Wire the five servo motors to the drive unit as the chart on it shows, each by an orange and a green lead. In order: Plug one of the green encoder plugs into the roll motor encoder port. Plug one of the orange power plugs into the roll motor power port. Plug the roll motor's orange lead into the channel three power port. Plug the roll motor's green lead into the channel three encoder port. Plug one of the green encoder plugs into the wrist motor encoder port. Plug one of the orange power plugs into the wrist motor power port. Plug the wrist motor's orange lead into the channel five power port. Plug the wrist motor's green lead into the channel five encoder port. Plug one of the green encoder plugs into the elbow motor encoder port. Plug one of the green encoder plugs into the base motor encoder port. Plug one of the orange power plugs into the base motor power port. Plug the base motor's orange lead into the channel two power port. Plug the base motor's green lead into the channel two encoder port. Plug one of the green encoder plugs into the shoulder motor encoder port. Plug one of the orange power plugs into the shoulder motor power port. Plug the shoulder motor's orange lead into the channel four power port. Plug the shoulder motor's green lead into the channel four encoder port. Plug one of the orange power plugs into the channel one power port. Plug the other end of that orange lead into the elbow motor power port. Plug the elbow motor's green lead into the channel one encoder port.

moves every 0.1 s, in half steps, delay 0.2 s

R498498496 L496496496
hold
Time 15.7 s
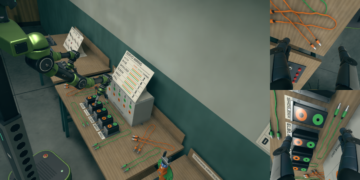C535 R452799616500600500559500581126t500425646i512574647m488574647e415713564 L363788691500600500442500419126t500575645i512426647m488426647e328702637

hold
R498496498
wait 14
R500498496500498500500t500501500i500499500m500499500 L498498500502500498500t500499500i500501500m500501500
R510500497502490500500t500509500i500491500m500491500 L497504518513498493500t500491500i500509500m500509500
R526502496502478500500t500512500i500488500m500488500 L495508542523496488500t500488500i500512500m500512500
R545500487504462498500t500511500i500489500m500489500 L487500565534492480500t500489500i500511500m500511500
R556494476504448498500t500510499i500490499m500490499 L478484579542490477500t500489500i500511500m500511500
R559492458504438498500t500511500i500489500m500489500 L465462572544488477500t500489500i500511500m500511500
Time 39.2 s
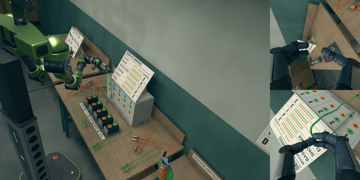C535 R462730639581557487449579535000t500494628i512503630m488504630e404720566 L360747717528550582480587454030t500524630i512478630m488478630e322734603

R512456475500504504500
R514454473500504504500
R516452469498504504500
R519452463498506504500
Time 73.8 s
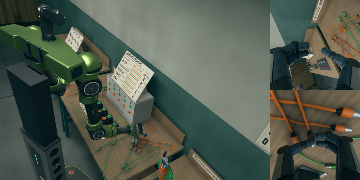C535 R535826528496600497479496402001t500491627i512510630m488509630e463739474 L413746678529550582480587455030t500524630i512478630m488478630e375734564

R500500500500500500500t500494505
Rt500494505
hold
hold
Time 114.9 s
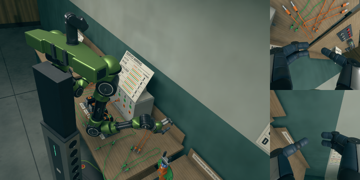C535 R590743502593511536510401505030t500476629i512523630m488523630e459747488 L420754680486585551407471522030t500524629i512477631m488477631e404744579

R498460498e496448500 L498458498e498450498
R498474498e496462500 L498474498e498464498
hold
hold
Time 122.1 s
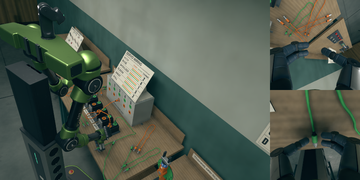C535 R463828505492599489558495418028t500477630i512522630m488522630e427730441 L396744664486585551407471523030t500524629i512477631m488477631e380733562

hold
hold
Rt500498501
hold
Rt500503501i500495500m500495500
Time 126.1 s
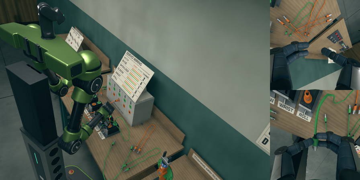C535 R469779523514599510592490463006t500489625i512511630m488512630e433729436 L396744664486585551407471522030t500524629i512477631m488477631e380733562

R512458589520434471500
R512466589520434471500
R511476591520434471500
R509484591520434471500
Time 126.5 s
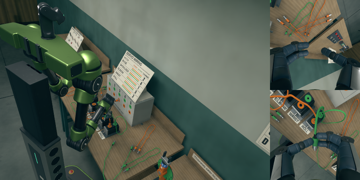C535 R472771539523593529597476500006t500489625i512511630m488512630e442734445 L396744664486585551407471522030t500524629i512477631m488477631e380733562

R509490593518434471500
R509494593516432471500
R509498595516432471500
R507500595514432471500
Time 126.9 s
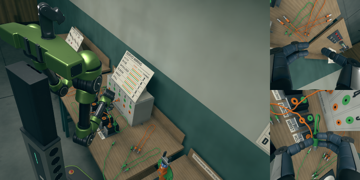C535 R473768556523585548585458533006t500489625i512511630m488512630e448736455 L396744664486585551407471522030t500524629i512477631m488477631e379733562

R507500595512432471500
R507500593510432471500
R509500593508432471500
R509498593508430471500
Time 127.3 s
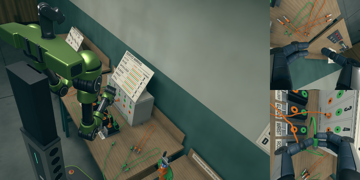C535 R475768573514577563557442559006t500489625i512511630m488512630e452738467 L396744664486585551407471522030t500524629i512477631m488477631e379733562

R509498591506430472500
R510498589504430472500
R510500589504432472500
R512502589504432470500
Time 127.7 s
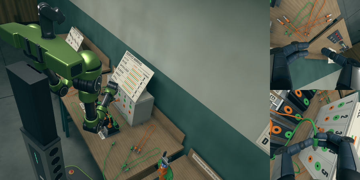C535 R476768590499573568518433572006t500489625i512511630m488512630e456737482 L396744664486585551407471522030t500524629i512477631m488477631e379733561

R512508587502432470500
R512514585502432470500
R515530575502440474500
R517546563502452478500
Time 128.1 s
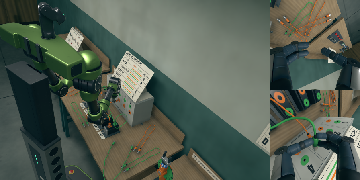C535 R478769606483573566476432570006t500489625i512511630m488512630e460733497 L396744664486585551407471522030t500524629i512477631m488477631e379733561

R521558544501470486500
R520558526501486492500
R515542511
hold
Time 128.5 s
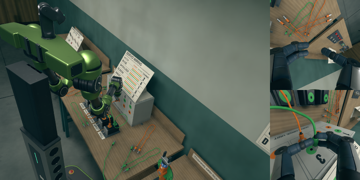C535 R481778617474575560451436559006t500489625i512511630m488512630e463729509 L396744664486585551407471523030t500524629i512477631m488477631e379733561

R502506498
hold
hold
hold
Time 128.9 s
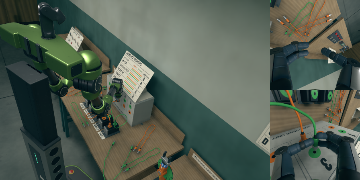C535 R482782618475576560450436559005t500489625i512511630m488512630e464728511 L396744664486585551407471522030t500524629i512477631m488477631e379733561

hold
hold
hold
hold
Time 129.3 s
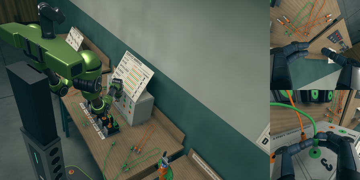C535 R482782618475576560450436559005t500489625i512512630m488513630e464728511 L396744664486585551407471523030t500524629i512477631m488477631e379733561

R506498498500496500500
R512498501500494502500
R516498503500494502500
R514498503
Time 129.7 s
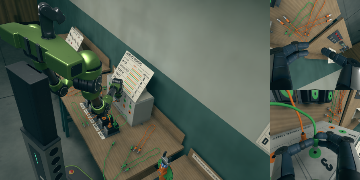C535 R483782618474576560450436558005t500490625i512512630m488513630e464728511 L396744664486585551407471522030t500524629i512477631m488477631e379733561

R510500505
R506500504
R504500504
R504500502
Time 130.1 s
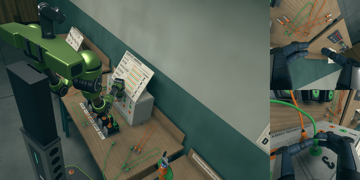C535 R485782619472576559449436558005t500490624i512512630m488513630e466726513 L396744664486585551407471523030t500524629i512477631m488477631e379733561

R506500500
R506498500
hold
R504498500
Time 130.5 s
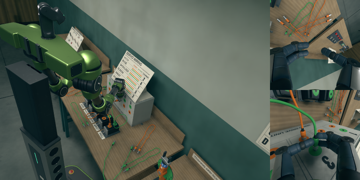C535 R485782620472576559449436557005t500490624i512512630m488513631e466726514 L396744664486585551407471522030t500524629i512477631m488477631e379733561

hold
hold
R510498503
R514498507
R519498509
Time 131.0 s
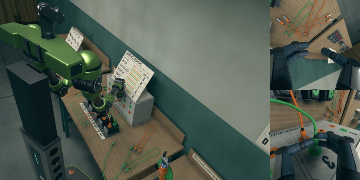C535 R485782620472576559449436557005t500490624i512512630m488513631e467726514 L396744664486585551407471522030t500524629i512477631m488477631e379733561

R521498512
R521496512
Rt500514492i500484490
R510498503
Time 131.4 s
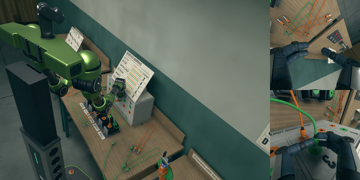C535 R487782621472576559449436557005t500490624i512512630m488513631e467725516 L395744664486585551407471522030t500524629i512477631m488477631e379733561

R506498500
R500498498
R496498496
hold
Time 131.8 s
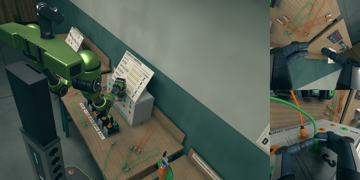C535 R487782621472576559449436557005t500490624i512512630m488513631e468724516 L395744664486585551407471522030t500524629i512477631m488477631e379733562

hold
hold
hold
R500498498t500508496i500490493m500490493
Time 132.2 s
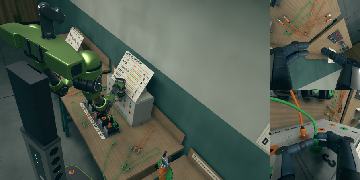C535 R487782621472576559449436557005t500490624i512512630m488513631e467725515 L396744664486585551407471523030t500524629i512477631m488477631e380733562

Rt500496502i500502498m500501497
R502496494t500487505i500510500m500509500
R506476478t500485505i500511500m500510500
R509454461t500486505i500511501m500510501
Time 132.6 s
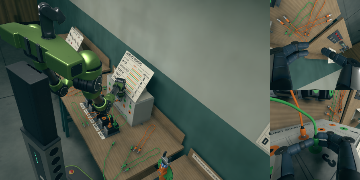C535 R487782621472576559449436557008t500488625i512513630m488514630e467725515 L396744664486585551407471522030t500524629i512477631m488477631e379733561

R510428449t500494502i500505501m500505501
R507418438498498498500t500499500i500501500m500501500
R493432409493492491500
R483456376489488483500
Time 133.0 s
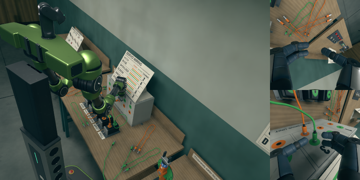C535 R488774615473576559449436558032t500474630i512524631m488524631e467727511 L396744664486585551407471523030t500524629i512477631m488477631e379733561

R485482349485482479500t500501500
R494496337484476475500
R504504332480474474500
R508510330478474472500
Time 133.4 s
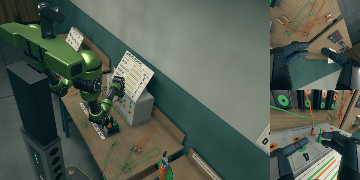C535 R487767594476582553439445557031t500475629i512523631m488523631e463733498 L396744664486585551407471523030t500524629i512477631m488477631e379733561

R508512330478474472500
R506514330476472472500
R504512330476472474500
R506514330474474474500
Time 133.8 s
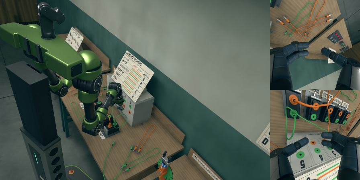C535 R488769565483590539423463552030t500476630i512523631m488523631e456737477 L396744664486585551407471523030t500524629i512477631m488477631e379733561

R506528334474474474500
R503548344474474474500
R501574372476478478500
R501596406481484483500
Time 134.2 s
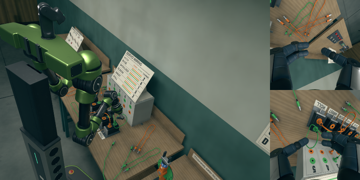C535 R490772536492597523411483542030t500476630i512523631m488523631e447737456 L396744664486585551407471523030t500524629i512477631m488477631e379733562

R500610446487490489500
R500614474
R499614492
R498614496
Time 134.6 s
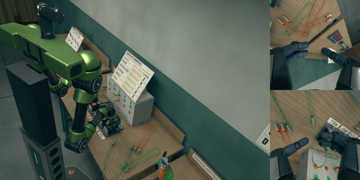C535 R491789520500599512406495535030t500476630i512523631m488523631e440732440 L396744664486585551407471522030t500524629i512477631m488477631e380733562

R498614498
R498610496
R498600498
R498584498
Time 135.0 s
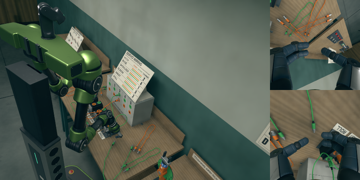C535 R491809520500599512406496534030t500476630i512523631m488523631e441733442 L396744664486585551407471523030t500524629i512477631m488477631e380733562

R498556498
hold
hold
hold
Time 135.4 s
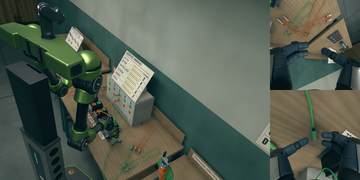C535 R491823520500599512406496534030t500476630i512523631m488523631e443734445 L396744664486585551407471523030t500524629i512477631m488477631e379733562

hold
R500508498502502500500t500502500i500499500m500499500
R502518500502506498500t500504498i500497499m500497499
R502526500t500502499i500499499m500499499
R500528500t500499500i500499500m500499500
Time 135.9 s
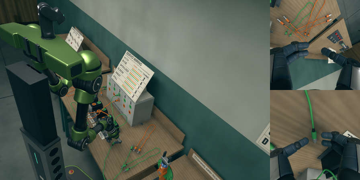C535 R491824520500599512406496535029t500477629i512523630m488523631e443734446 L396744664486585551407471522030t500524629i512477631m488477631e379733562

R500528498t500498501
R498526498t500499501
hold
R498508500
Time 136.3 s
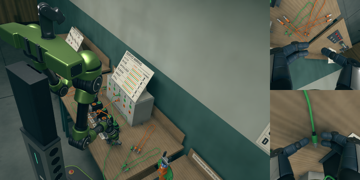C535 R491829520501599513407497537027t500477629i512522630m488522630e444735447 L396744664486585551407471523030t500524629i512477631m488477631e380733562

hold
R498504498
hold
Rt500499501
Rt500504501i500495500m500495500
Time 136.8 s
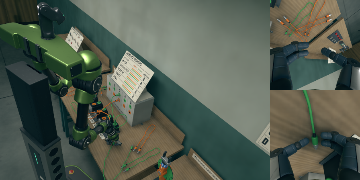C535 R491830520502599513407497537027t500477629i512522630m488522630e444735448 L396744664486585551407471523030t500524629i512477631m488477631e380733562

hold
Rm500495500
Rt500504501i500495500m500495500
Rt500504501i500495500m500495500
Rt500504501i500495500m500495500
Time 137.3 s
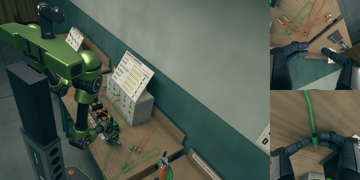C535 R491830520502599513407497537018t500481629i512517630m488517630e444735448 L396744664486585551407471522030t500524629i512477631m488477631e380733562

Rt500504501i500495500m500495500
Rt500500501i500499500m500499500
Rt500507496i500495497m500495497
Rt500515490i500489493m500489493
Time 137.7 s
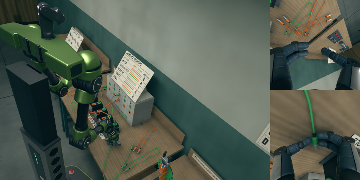C535 R491830520502599513407497537011t500485629i512513631m488513631e444735448 L396744664486585551407471522030t500524629i512477631m488477631e379733562

R498504498t500520485i500484490m500484490
Rt500518487i500485491
Ri500484491m500484491
Rt500515491i500485492m500485492
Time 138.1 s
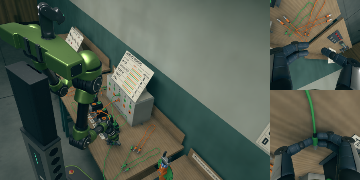C535 R491830520501599513407497537007t500488626i512512630m488512630e444735448 L396744664486585551407471522030t500524629i512477631m488477631e379733562

Rt500512494i500488494m500488494
Rt500511494m500489494
Rt500513492i500487493m500487493
Rt500515490i500485492m500486491
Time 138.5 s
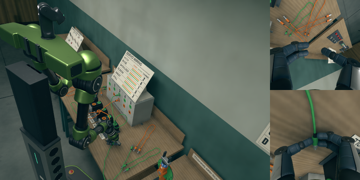C535 R491830520501599513407497537007t500487627i512512630m488512630e444735448 L396744664486585551407471522030t500524629i512477631m488477631e379733562

Rt500517488i500484490m500484490
Rt500517489i500484491
hold
Rt500516489
hold
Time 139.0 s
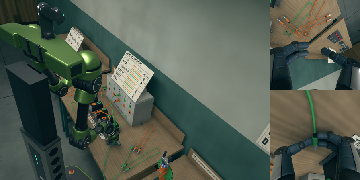C535 R491830520501599513407497537007t500488627i512512630m488512630e444735448 L396744664486585551407471523030t500524629i512477631m488477631e379733562

hold
R500474498
R500444498
R500412500t500513493i500486492m500486492
R498396500t500510495i500488494m500489494
R498390498t500512493i500487492m500487492
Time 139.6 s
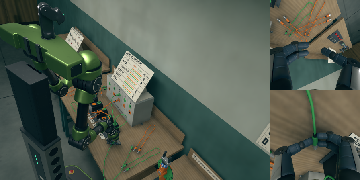C535 R491827520501599513407496537007t500488627i512512630m488512630e443735447 L396744664486585551407471523030t500524629i512477631m488477631e380733562

R498386498t500515491i500485491m500486491
R500386498t500517489i500484490m500484490
R502386500
R506386500498498498500
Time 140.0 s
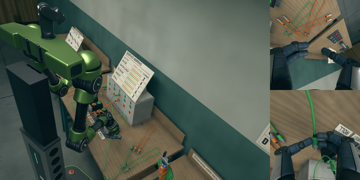C535 R491808520501599513407497537007t500487627i512512630m488511630e441733441 L396744664486585551407471522030t500524629i512477631m488477631e379733562

R516384503492496493500i500483490
R535376509485494483500
R555370514476492474500
R565364515470490468500
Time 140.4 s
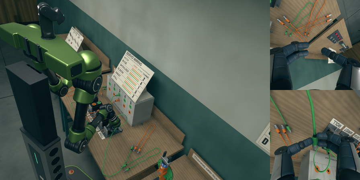C535 R492788520503599512407498536007t500487627i512512630m488511630e441732440 L396744664486585551407471522030t500524629i512477631m488477631e380733562

R567362515467490463500
R565360515465490459500
R563358517463490455500
R561358520463488453500
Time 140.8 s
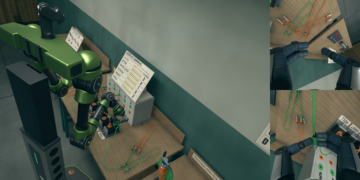C535 R503765522520598497406520529007t500487627i512512630m488511630e446736451 L396744664486585551407471522030t500524629i512477631m488477631e380733562

R561358522463488453500
R561358522463488453500
R561358522463490453500
R561360522461492451500
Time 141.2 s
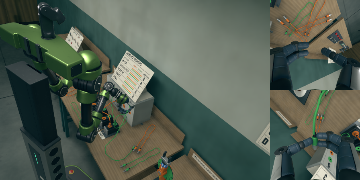C535 R514741526545587480414548516007t500487627i512512630m488511630e451738465 L396744664486585551407471522030t500524629i512477631m488477631e379733562

R563360521459492451500
R561360518459492451500
R559360512459490453500
R548368505459490457500
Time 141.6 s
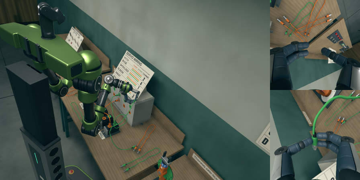C535 R525716529568565466430572498007t500487627i512512630m488511630e455737477 L396744664486585551407471522030t500524629i512477631m488477631e379733562

R534378496463490461500
R517400487468492468500i500483489
R505420482474494474500
R496436478477494480500
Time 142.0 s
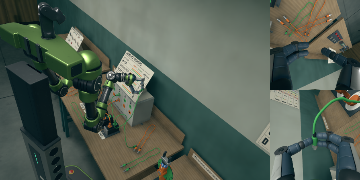C535 R535692531583537457450584477007t500487627i512512630m488511630e457737483 L396744664486585551407471523030t500524629i512477631m488477631e379733561

R492444473479496482500t500515491i500484489m500485491
R484450469481496483500t500512494i500487491m500488493
R479458462481498483500t500511495i500487492
R471474458481498485500
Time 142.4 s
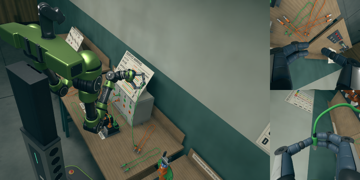C535 R535679527588520456463585463007t500487627i512512630m488511630e457737481 L396744664486585551407471522030t500524629i512477631m488477631e379733561

R465488453481498487500
R461506453485496489500
R461520455487496491500
R463532459488496493500
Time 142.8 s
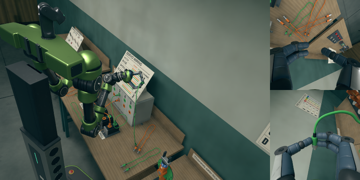C535 R531674521590507456471584453007t500486629i512511630m488511630e454738472 L396744664486585551407471523030t500524629i512477631m488477631e379733561

R465538463490496495500
R466544467490496497500
R468546472490496497500
R468550478490494499500
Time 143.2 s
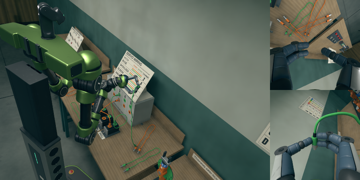C535 R524678514591499459476581447007t500486629i512511630m488511630e449737456 L396744664486585551407471522030t500524629i512477631m488477631e379733562

R465554483490492499500
R460568493488490501500
R456582505484486501500
R450602524478484502500t500513492
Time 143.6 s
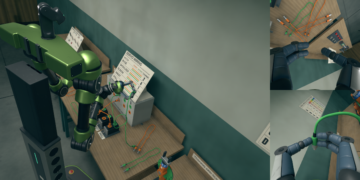C535 R519687510592496462479578441007t500486629i512511630m488511630e447733442 L396744664486585551407471522030t500524629i512477631m488477631e379733562

R445616544474482504500t500515490i500486490m500487492
R441624562469480506500t500517488i500484489m500485491
R443622572468480506500t500518488
R444620580467480508500
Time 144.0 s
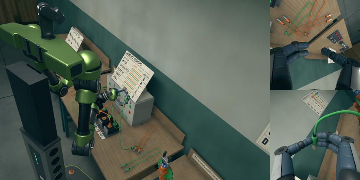C535 R510703514596493472485570430007t500487628i512511630m488511630e452730432 L396744664486585551407471522030t500524629i512477631m488477631e380733562

R444616584467480510500t500517489
R443614590467478510500
R443610592467478510500
R443608594467478510500
